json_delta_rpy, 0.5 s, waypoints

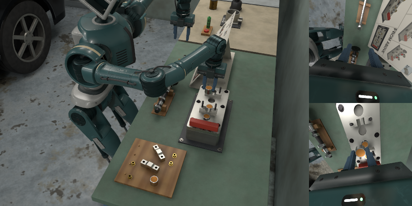R 518 -38 1030, -1 0 -100, 100 0 -1, 30. L 316 256 1080, 0 0 -100, 100 0 0, 52. Base. Camera 616 -1061 1823, -24 71 -66, 95 32 0

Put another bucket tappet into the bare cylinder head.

{"right": {"position": {"x": 17.1, "y": 40.6, "z": -43.1}, "rotation": {"roll": 0.2, "pitch": -0.6, "yaw": 0.1}, "grip": 0.17}, "left": {"position": {"x": -0.1, "y": 0.0, "z": 0.0}, "rotation": {"roll": -0.1, "pitch": 0.0, "yaw": 0.0}}, "base": {"forward": -0.2, "left": -0.1, "turn_left": 0.0}}
